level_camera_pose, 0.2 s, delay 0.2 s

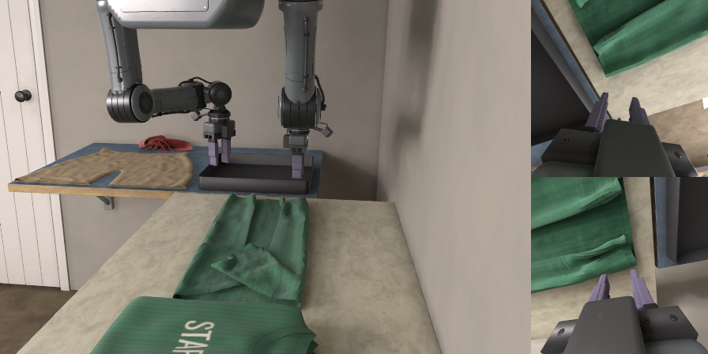R 102 432 1571, 0 100 0, 16 0 99, 40. L -141 406 1614, 0 100 -1, -65 -1 -76, 40. Base. Camera 546, 0 27 96, 100 0 0
R525608643500600500516500599040 L465601653500600499435499424040 B500500500

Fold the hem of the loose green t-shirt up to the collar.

R524613646500600500516500599040 L473608654500600500452500413040
